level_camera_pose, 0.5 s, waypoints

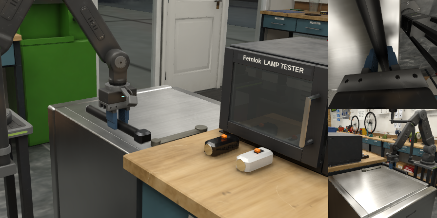R -120 419 1136, 0 100 0, -78 0 -62, 26. Camera 457, 1 31 95, 100 -3 0
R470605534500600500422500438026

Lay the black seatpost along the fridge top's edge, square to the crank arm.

R470609534500600500422500438000
